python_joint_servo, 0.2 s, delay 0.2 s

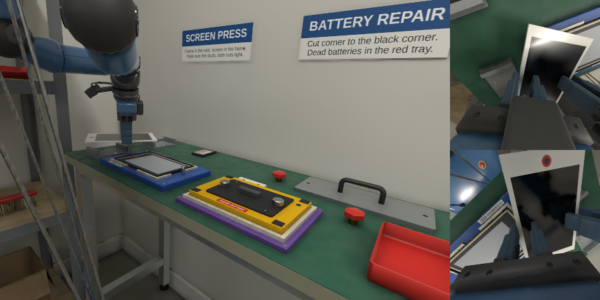R joints -51 1 90 2 -77 82, 336 111 81, 13 21 -97, 50 83 25, 25. L joints 6 -1 92 12 -101 -36, 391 199 83, -15 -22 -96, -50 -82 27, 25. Torso joints 829. Base. Camera -109 -552 244, 80 54 -24, 57 -82 6
right.servo_j([-0.887, 0.013, 1.571, 0.037, -1.335, 1.431])
right.gripper.move(0.025)
left.servo_j([0.097, -0.024, 1.612, 0.214, -1.763, -0.622])
left.gripper.move(0.025)
torso.move(0.829)
base.move(0.000, 0.000, 0.000)

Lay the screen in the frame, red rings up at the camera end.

right.servo_j([-0.905, -0.081, 1.678, -0.045, -1.338, 1.760])
right.gripper.move(0.023)
left.servo_j([-0.084, 0.037, 1.537, 0.212, -1.783, -0.738])
left.gripper.move(0.023)
